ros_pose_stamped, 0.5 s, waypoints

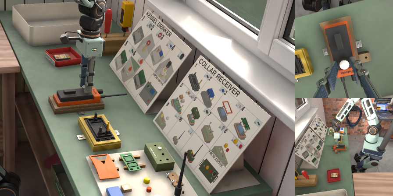R 408 148 904, 0 0 -100, -37 93 0, 34. Base. Camera 415 -1330 1697, 12 87 -49, 99 -7 13
pose: {position: {x: 0.4079, y: 0.1479, z: 0.9041}, orientation: {x: -0.190, y: 0.982, z: 0.002, w: 0.001}}
gripper: {position: 0.0338}
base: {forward: 0.0000, left: 0.0000, turn_left: 0.000}

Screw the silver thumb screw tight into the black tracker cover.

pose: {position: {x: 0.4077, y: 0.1481, z: 0.9031}, orientation: {x: -0.207, y: 0.978, z: 0.002, w: 0.001}}
gripper: {position: 0.0148}
base: {forward: -0.0001, left: 0.0000, turn_left: 0.000}
